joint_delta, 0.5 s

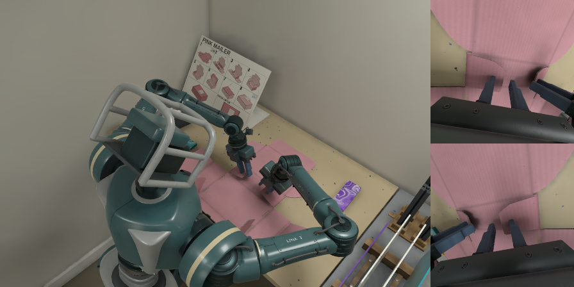R joints 90 32 -101 97 -81 60 -118, 466 -44 41, 1 37 -93, 0 -93 -37, 30. L joints 95 34 -108 99 102 -56 60, 467 59 41, 2 -36 -93, 1 -93 36, 30. Torso joints 369. Base. Camera -221 -492 1089, 48 51 -71, 73 -68 1

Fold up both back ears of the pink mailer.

R520502484508508492503512 L516500489500517501495512 T499
